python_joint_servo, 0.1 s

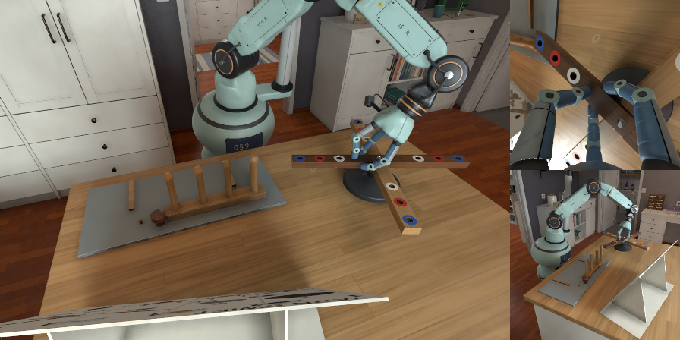R joints -33 37 80 -25 82 -29, 436 189 88, -15 -50 -85, 27 81 -52, 26, tips 0 -14 142, 22 10 145, -22 9 145. Torso joints 235. Base. Camera 896 -249 515, -74 25 -63, 32 95 0
arm.servo_j([-0.572, 0.638, 1.395, -0.434, 1.429, -0.506])
arm.gripper.move(0.026)
arm.move_thumb(0.000, -0.014, 0.142)
arm.move_index(0.022, 0.010, 0.145)
arm.move_middle(-0.022, 0.009, 0.145)
torso.move(0.235)
base.move(0.000, 0.000, 0.000)

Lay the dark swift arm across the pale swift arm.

arm.servo_j([-0.571, 0.644, 1.397, -0.435, 1.422, -0.503])
arm.gripper.move(0.010)
arm.move_thumb(0.000, -0.015, 0.141)
arm.move_index(0.005, 0.004, 0.137)
arm.move_middle(-0.005, 0.003, 0.137)
